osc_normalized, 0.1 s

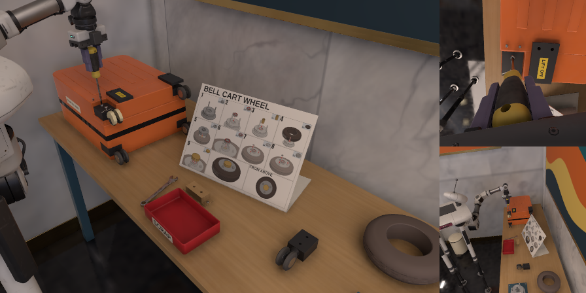R 760 120 341, 0 0 -100, 98 -20 0, 33. Base. Camera -142 -635 745, 79 28 -55, 33 -94 0

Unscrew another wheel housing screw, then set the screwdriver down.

[0.004, 0.001, 0.000, -0.004, 0.001, 0.359, 0.99, 0.000, 0.000, 0.000]
